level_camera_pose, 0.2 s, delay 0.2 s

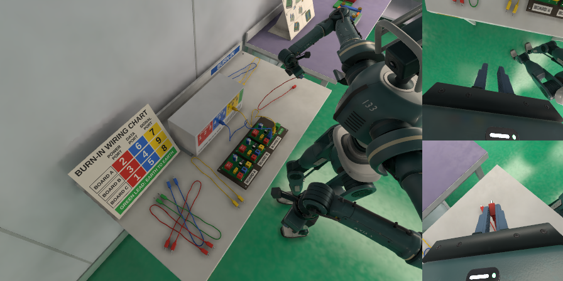R 500 897 1059, 62 75 24, 35 1 -94, 13. L 248 765 227, -7 100 5, 65 1 76, 22. Base. Camera 1055, 1 82 57, 100 -1 0
R625724515562575524535501406013 L562691307493600505565501576022 B500500500

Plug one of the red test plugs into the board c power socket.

R608711495551585508515500401000
